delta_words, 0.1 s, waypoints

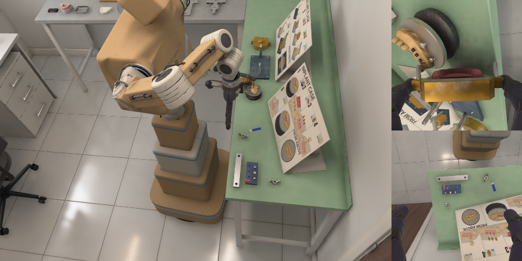R 18 949 730, 0 100 0, 26 0 97, 126, tips 0 -74 146, 0 74 147. L 97 1326 1208, 62 77 19, -76 51 41, 111, tips 0 65 146, 0 -63 147. Base. Camera 1384, -10 82 56, 99 12 0

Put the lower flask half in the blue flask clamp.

R right 0 tipaway 0 L right 1 up 37 away 2 tipaway 0 close 15t500464500i500554495 B501500500
